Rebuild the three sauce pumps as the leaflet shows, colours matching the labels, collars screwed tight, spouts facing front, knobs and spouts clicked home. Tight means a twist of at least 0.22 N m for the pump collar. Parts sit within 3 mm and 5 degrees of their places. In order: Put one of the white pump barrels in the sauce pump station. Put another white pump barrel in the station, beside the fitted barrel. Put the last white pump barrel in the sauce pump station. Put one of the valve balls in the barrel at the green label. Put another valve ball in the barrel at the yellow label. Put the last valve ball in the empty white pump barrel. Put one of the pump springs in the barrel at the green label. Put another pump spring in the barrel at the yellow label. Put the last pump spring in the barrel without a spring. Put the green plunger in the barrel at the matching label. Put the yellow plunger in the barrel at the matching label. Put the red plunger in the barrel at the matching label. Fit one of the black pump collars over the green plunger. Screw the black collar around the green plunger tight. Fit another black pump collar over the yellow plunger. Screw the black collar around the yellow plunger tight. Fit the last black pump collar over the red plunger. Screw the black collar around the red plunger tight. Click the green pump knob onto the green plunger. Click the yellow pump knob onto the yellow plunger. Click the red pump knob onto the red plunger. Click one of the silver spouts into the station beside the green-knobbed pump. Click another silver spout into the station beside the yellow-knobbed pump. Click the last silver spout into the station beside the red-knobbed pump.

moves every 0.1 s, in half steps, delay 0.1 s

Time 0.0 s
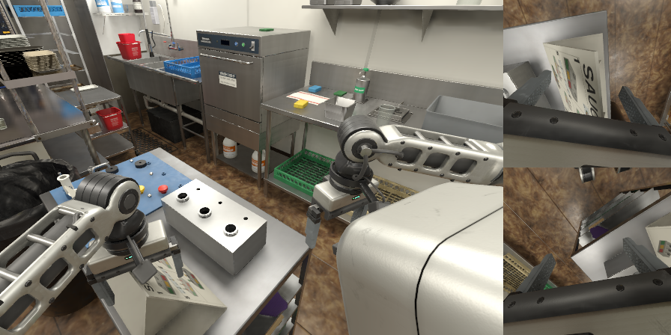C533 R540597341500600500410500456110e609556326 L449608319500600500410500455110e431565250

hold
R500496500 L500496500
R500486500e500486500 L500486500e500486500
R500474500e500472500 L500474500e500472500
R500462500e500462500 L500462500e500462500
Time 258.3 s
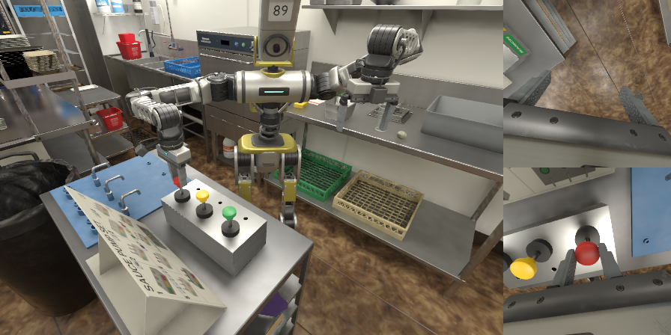C533 R441616409500600500426500567036e399572467 L573570409500600500600500505110e617526465

hold
hold
hold
R500486500
R500462500
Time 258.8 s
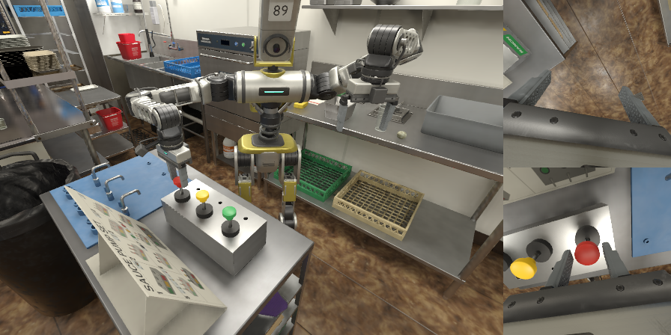C533 R441616409500600500426500567048e399572467 L573570409500600500600500505110e617526465

R484450503
R456460505498500502500
R429484510
R411512511
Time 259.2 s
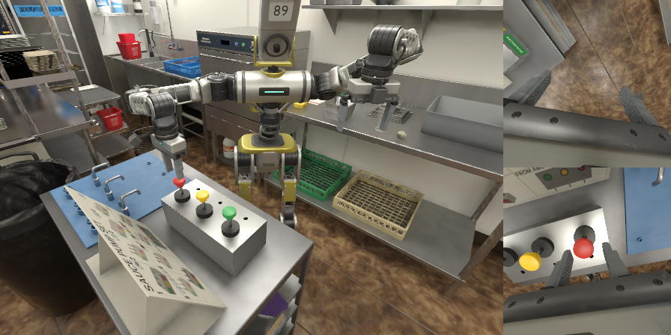C533 R436608410500600500426500567048e398569469 L573570409500600500600500505110e617526465

R401534513498500500500
R401546513498498502500
R402550510
R404550510498500502500
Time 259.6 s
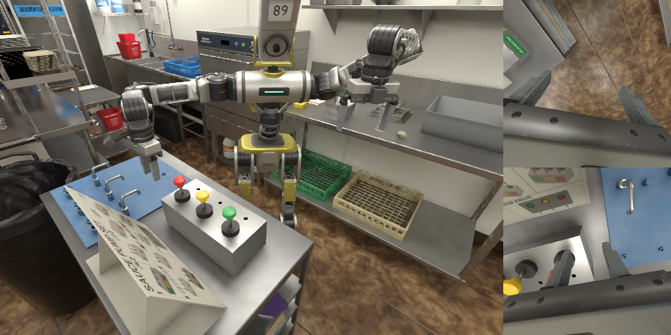C533 R416613412499600499426500567048e393570480 L573570409500600500600500505110e617526465

R405552512
R407554512498500502500
R417554510496500503500
R434552507
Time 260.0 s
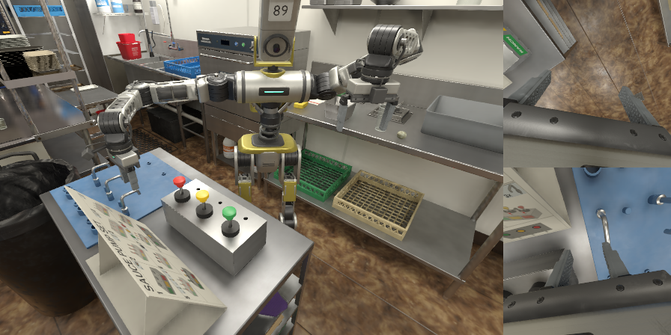C533 R396624415498600498425500567048e391570488 L573570409500600500600500505110e617526465

R458548505
R482540503
R496534501
R500528500
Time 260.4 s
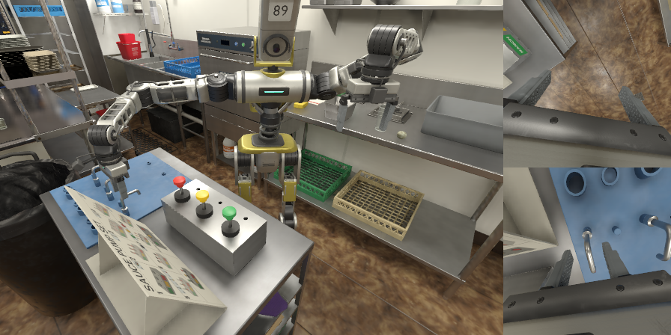C533 R386635416497600497425500567048e390571490 L573570409500600500600500505110e617526465

R502524500
R502520500
R500514500
hold
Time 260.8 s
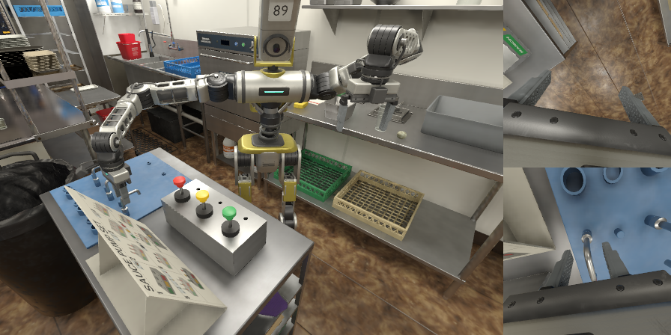C533 R386640416497600497425500567048e390572489 L573570409500600500600500505110e617526465

hold
hold
R500500500500500500460
R500500500500500500460
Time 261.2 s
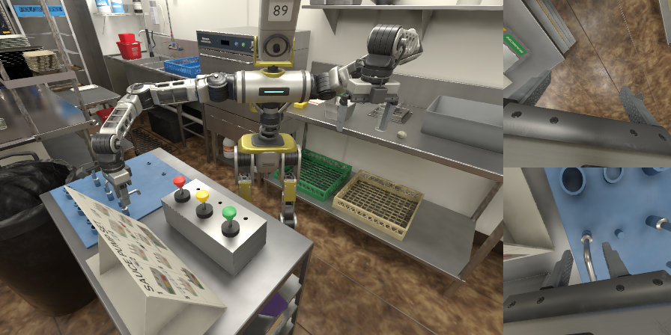C533 R386641416497600497425500567044e390572489 L573570409500600500600500505110e617526465

R500500500500500500472
hold
hold
hold
R500488500
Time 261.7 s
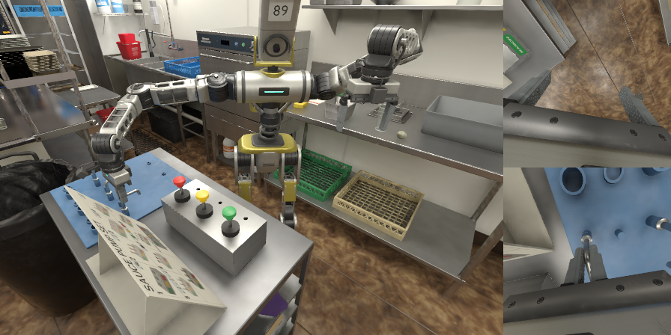C533 R386641416497600497425500567010e390572489 L573570409500600500600500505110e617526465

R500468500
R506442499
R515422495
R531414491
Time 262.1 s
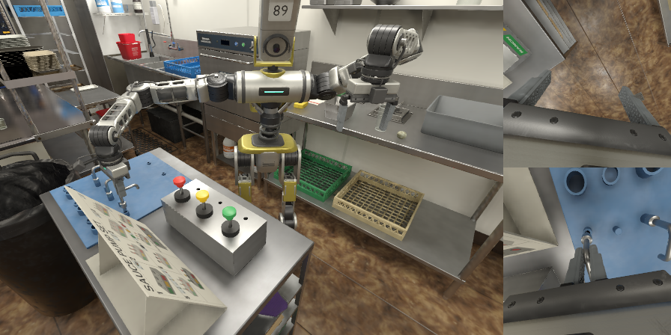C533 R387632416497600496425500567010e390571490 L573570409500600500600500505110e617526465

R553416487
R570426482502500500500e505492471
R581436478e507490460
R587444475502498498500
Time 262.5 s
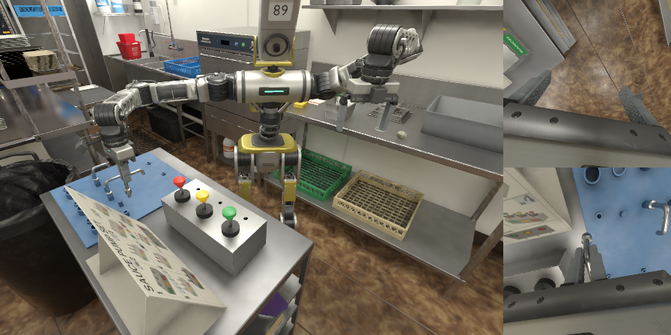C533 R399615413497600497425500567010e391569487 L573570409500600500600500505110e617526465

R587446477
R587446477
R587444477
R589448477502498500500
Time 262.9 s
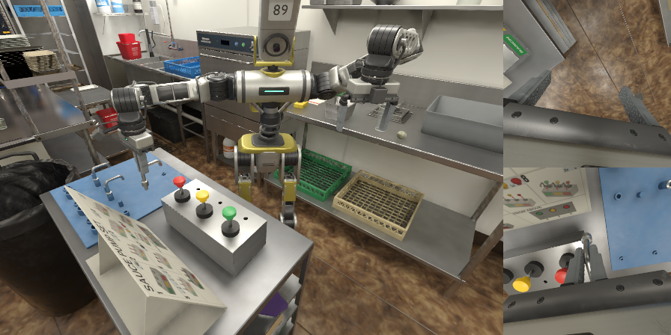C533 R418603408498600497425500566010e394568476 L573570409500600500600500505110e617526465

R593452476
R595462476502498498500e539472441
R599470473e540458447
R601480473e544450450
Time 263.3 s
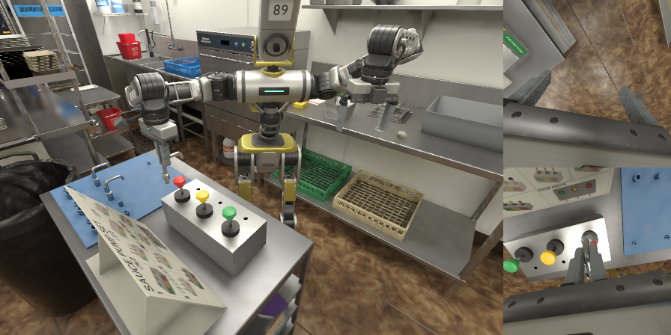C533 R438594403498600499424500565010e402565463 L573570409500600500600500505110e617526465

R601490473
R601496473500498498500
R603500472502498498500
R601508475
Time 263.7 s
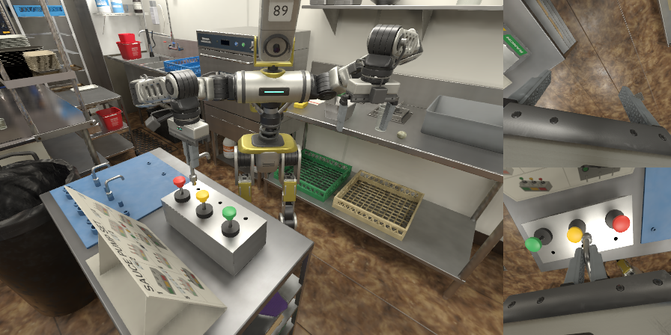C533 R460592397499600499424500564010e413557451 L573570409500600500600500505110e617526465

R595524476
R587544477500498498500
R581560478
R574566479
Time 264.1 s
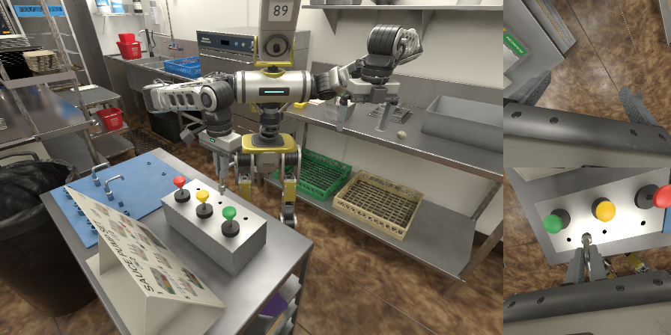C533 R479598392499600500423500564010e426558441 L573570409500600500600500505110e617526465

R568568482500500498500
R555560487
R535548490
R517530495
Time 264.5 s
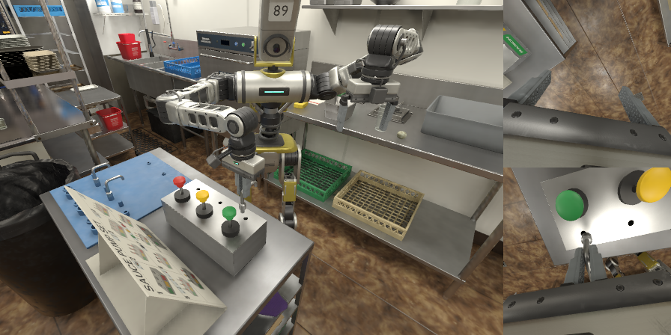C533 R493612388500600500423500564010e437564435 L573570409500600500600500505110e617526465

R506514499
hold
hold
R500510500
R500520500
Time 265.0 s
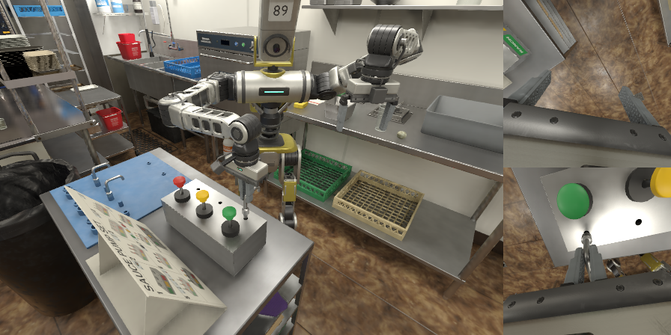C533 R494615388500600500423500564010e439566434 L573570409500600500600500505110e617526465

R500528500
R500530500
R500528500
R500522500
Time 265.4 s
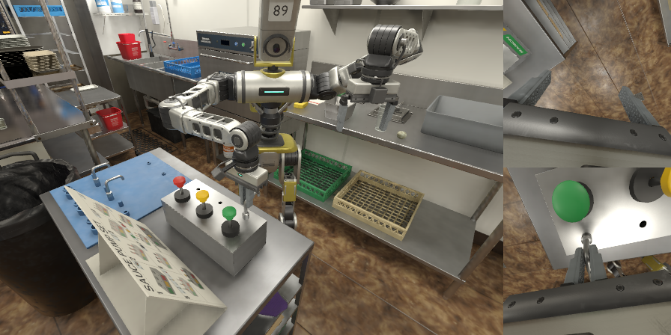C533 R494620388500600500423500564010e439569434 L573570409500600500600500505110e617526465

R500522500
hold
hold
R500508500
R500496500
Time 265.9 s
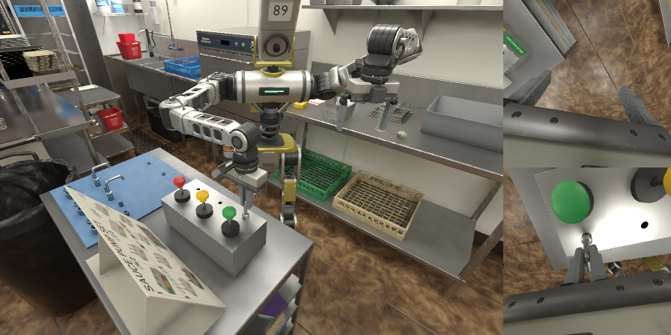C533 R494621388500600499423501564010e439569434 L573570410500600500600500505110e617526465

R500494500
hold
hold
hold
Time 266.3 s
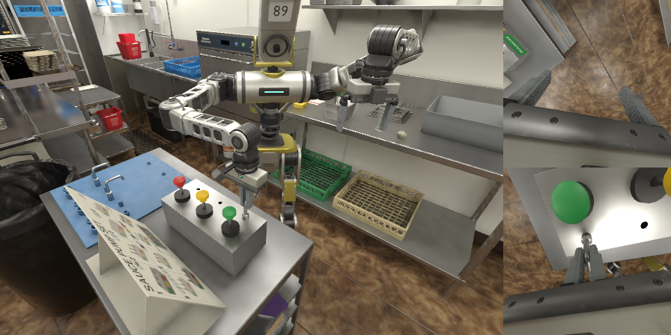C533 R494621388500600500423500564010e439569434 L573570409500600500600500505110e617526465

R500500500
hold
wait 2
R500500500500500500530
hold
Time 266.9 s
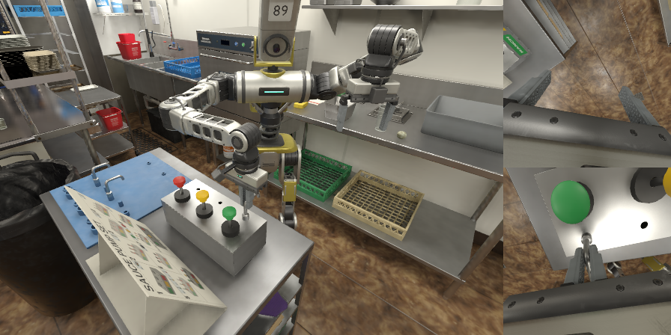C533 R494621388500600500423500564015e439569434 L573570409500600500600500505110e617526465

hold
hold
R500498500
R500476502
R498448502
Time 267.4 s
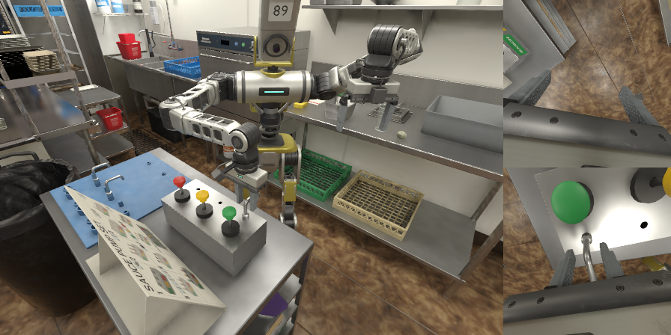C533 R494620388500600500423500564040e439569434 L573570409500600500600500505110e617526465

R483424507
R464418512
R435440525
R411472535
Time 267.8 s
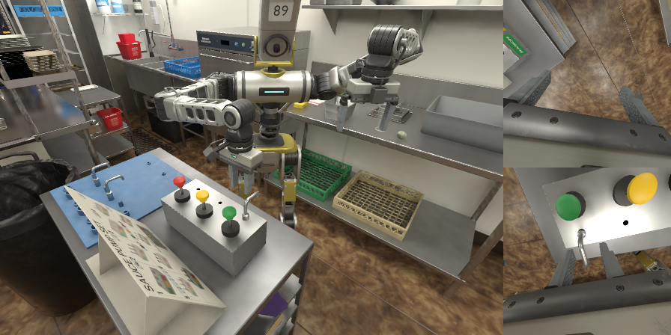C533 R489604390500600499423501564040e436562436 L573570409500600500600500505110e617526465

R397498538
R395508538500502502500
R395512540
R395512540
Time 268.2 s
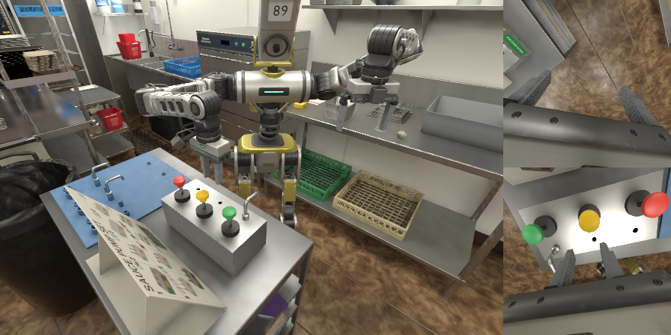C533 R467604398500600499423500564040e418562446 L573570409500600500600500505110e617526465

R395512540500500500500
R395512540
R395512540500502502500
R395514540
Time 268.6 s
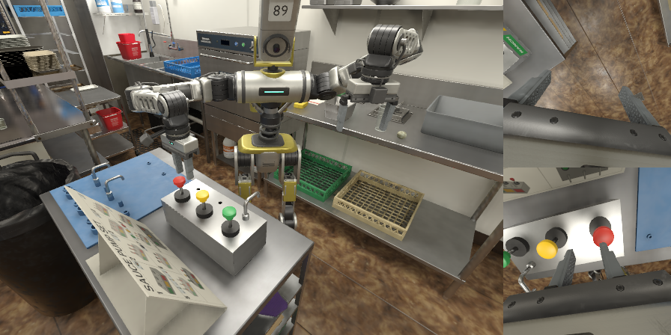C533 R444606407500600499424501565040e403565461 L573570409500600500600500505110e617526465

R397516540
R397520540498500502500
R397524538
R399530537500502502500
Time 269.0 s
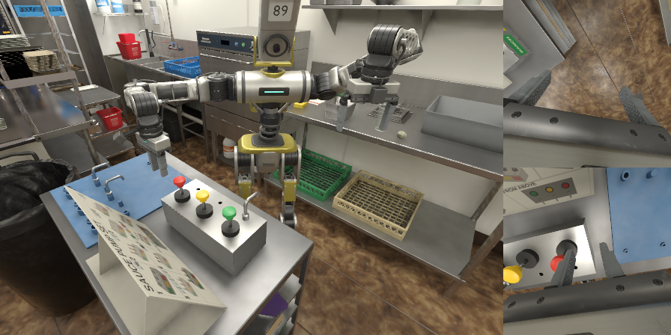C533 R422610415499600498424500565040e393567479 L573570409500600500600500505110e617526465

R399532537
R399532539
R399530539
R399532539498502502500
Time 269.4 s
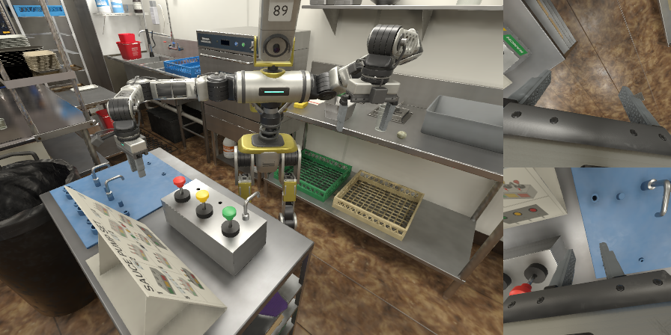C533 R401617423498600498425500566040e389568494 L573570409500600500600500505110e617526465

R399532537
R399532537
R401532537e497502531
R401534539e498504523
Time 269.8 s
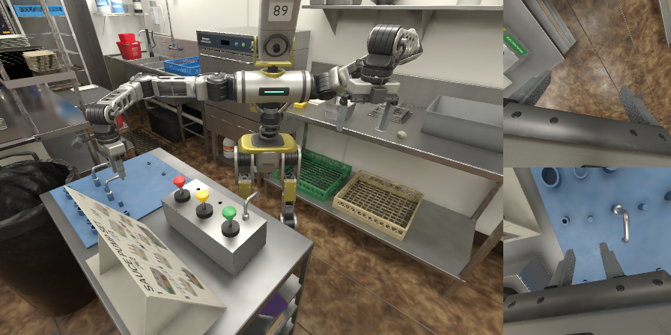C533 R379624431498600498425500566040e389567504 L573570409500600500600500505110e617526465

R414536533498502502500e498502514
R433540525e499500506
R462540515e500500500
R485536505e497502496
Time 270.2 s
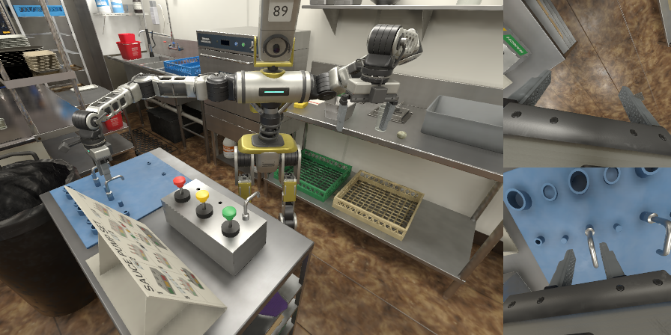C533 R362632438497600497426500567040e389567507 L573570409500600500600500505110e617526465

R498532500
R502528500
R502522500
R500518498
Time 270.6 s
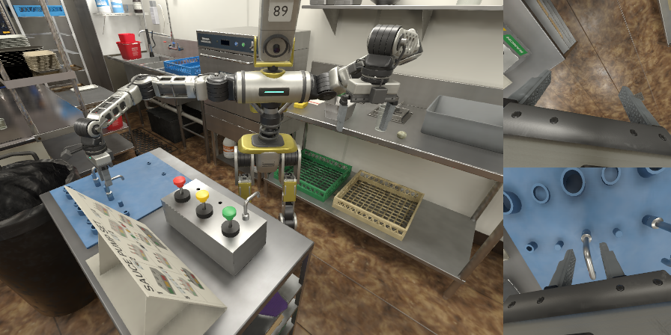C533 R361639438497600497426500567040e389568506 L573570409500600500600500505110e617526465

R500512498
hold
hold
hold
R500498500500500500460
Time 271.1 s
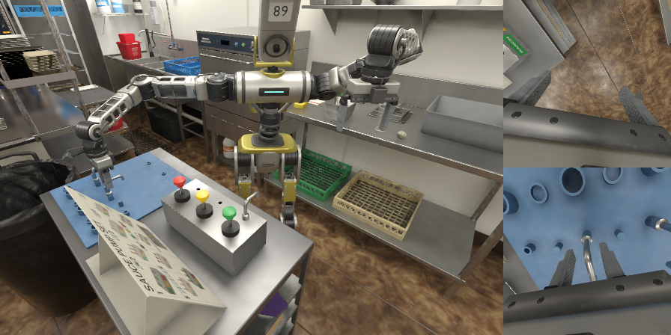C533 R361641438497600497426500567040e388568505 L573570409500600500600500505110e617526465

hold
R500500500
hold
R500492500
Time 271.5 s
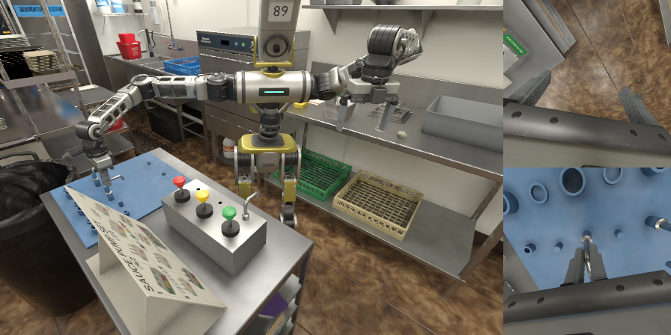C533 R361640438497600497426500567010e389568505 L573570409500600500600500505110e617526465

R500472500
R504448499
R515426495
R533416490
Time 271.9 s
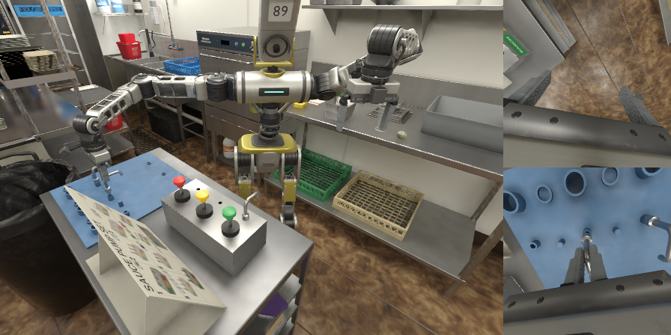C533 R362633438497600497426500567010e389567506 L573570409500600500600500505110e617526465

R556422484
R575434477502498498500
R587448473
R593456472
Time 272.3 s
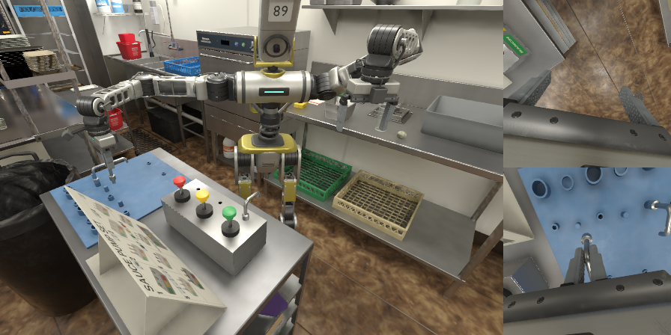C533 R375617434497600497425500566010e389567507 L573570409500600500600500505110e617526465

R597460471
R597460471
R595460472502498498500
R595460472
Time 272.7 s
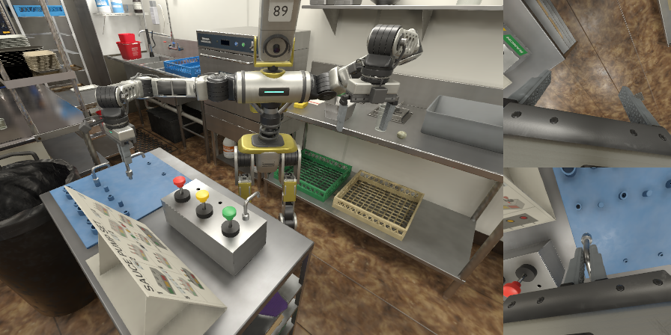C533 R395608428497600497425500566010e389567501 L573570409500600500600500505110e617526465

R597460471
R597460471e513492435
R595460472502498498500e517484430 Le500496500
R595462472
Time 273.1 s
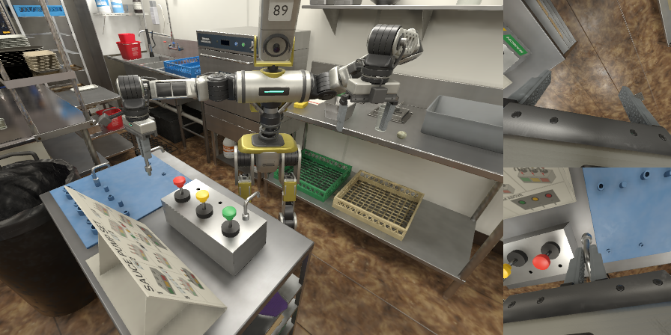C533 R416599422498600498424500565010e390566489 L573570409500600500600500505110e617526465

R596464469
R598470469502500500500
R601480471
R601496471502498498500e541486430
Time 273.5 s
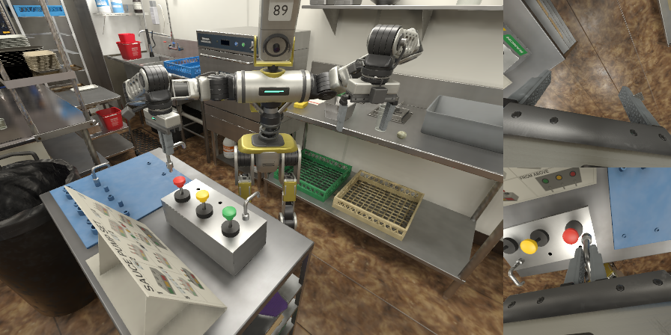C533 R437592416498600499424499565010e396563472 L573570409500600500600500505110e617526465

R595520472
R589540473
R583558476
R577564477
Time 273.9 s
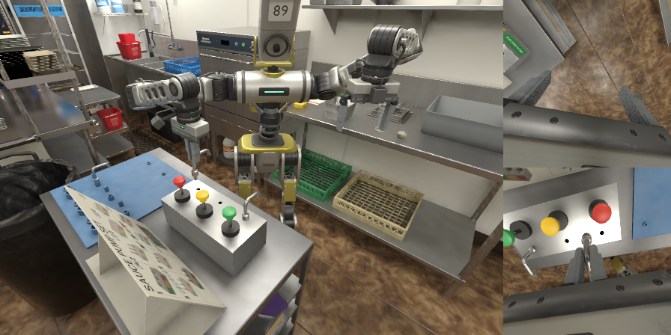C533 R457598410499600500423499564010e405562458 L573570409500600500600500505110e617526465

R571566478500498498500
R560560482
R541552489
R523536494
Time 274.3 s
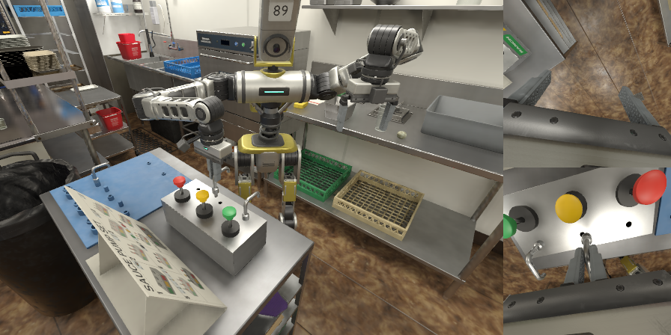C533 R471611406499600500423499564010e413567449 L573570409500600500600500505110e617526465

R510516496
R502504500
hold
hold
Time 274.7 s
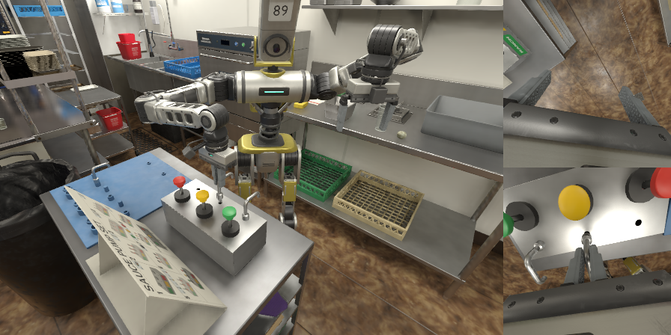C533 R473615405499600500423500564010e415569448 L573570409500600500600500505110e617526465

R500510500502500500500
R500522500
R500528500
R498528502
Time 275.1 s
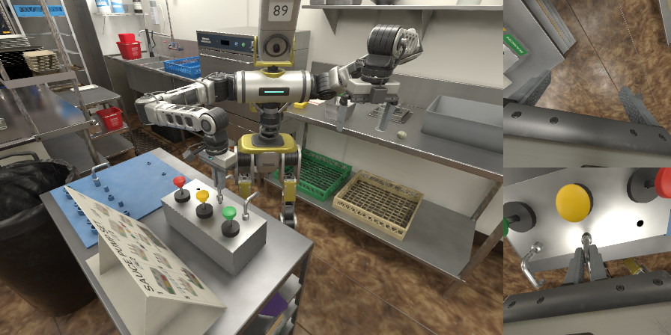C533 R473618405500600501423499564010e415570448 L573570409500600500600500505110e617526465

R500526502
R500524500
R500526500
R498524500502500500500
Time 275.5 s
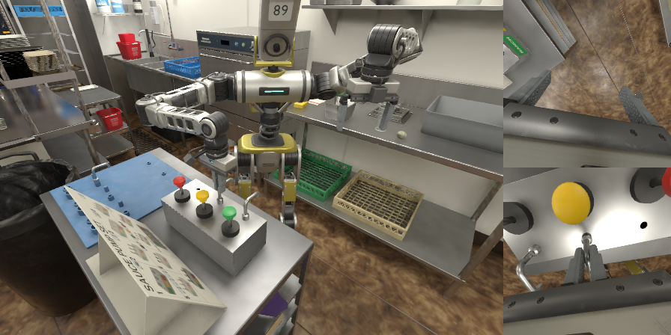C533 R473620405500600500423500564010e415571448 L573570410500600500600500505110e617526465

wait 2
R498510500
R498496500
R500494502
hold
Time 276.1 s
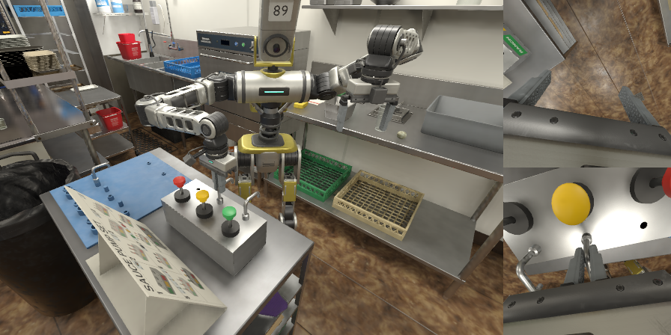C533 R473620405500600500423500564010e415571448 L573570409500600500600500505110e617526465

hold
hold
R500500500
hold
hold
